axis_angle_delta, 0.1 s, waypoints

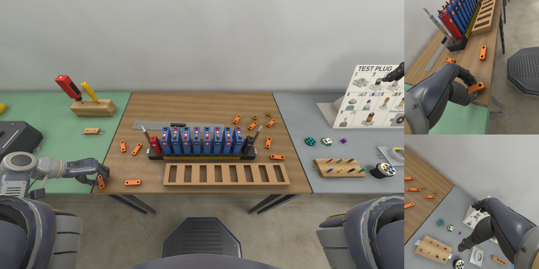R 450 -567 354, 0 -1 -100, 100 1 0, 96, tips 15 -12 123, 21 106 124, 4 106 125, -13 107 122, -28 104 102. L 310 411 17, -12 -9 -99, -57 82 0, 13, tips 15 -32 124, 24 -59 125, 6 -61 125, -10 -41 57, -22 -41 52. Base. Head 0 54. Camera 105 -1 627, 58 0 -81, 0 -100 0

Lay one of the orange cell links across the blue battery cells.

right position: 0.0 0.0 0.0; rotation: -0.31 -0.68 0.67 0.2; thumb: 0.0 0.0 0.0
left position: 0.0 0.0 0.1; rotation: 0.30 0.55 -0.78 0.3; gripper: 0.0; thumb: 0.1 -1.4 -0.4; index: -0.2 0.7 -0.2; middle: 0.0 0.6 -0.2; ring: -0.1 -0.1 -0.1; little: 0.1 0.1 0.1
base: 0.0 0.0 0.0
head: 0.4 -0.1
